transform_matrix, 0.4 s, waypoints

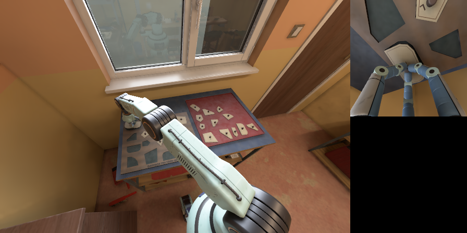R 595 392 42, 9 8 -99, -49 87 3, 6, tips 0 -12 146, 6 4 145, -12 6 146. Base. Head -13 52. Camera 45 193 754, 61 -14 -78, -22 -98 0
matrix: -0.869 -0.487 0.086 0.595 -0.481 0.873 0.084 0.392 -0.116 0.031 -0.993 0.042; gripper: 0.006; thumb: 0.000 -0.012 0.146; index: 0.006 0.004 0.145; middle: -0.012 0.006 0.146
base: 0.000 0.000 0.000
head: -0.222 0.900

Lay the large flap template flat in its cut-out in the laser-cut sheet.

matrix: -0.813 -0.579 0.063 0.593 -0.576 0.816 0.052 0.391 -0.081 0.006 -0.997 0.042; gripper: 0.000; thumb: -0.001 0.001 0.139; index: -0.003 0.000 0.140; middle: 0.002 -0.008 0.135
head: -0.222 0.898
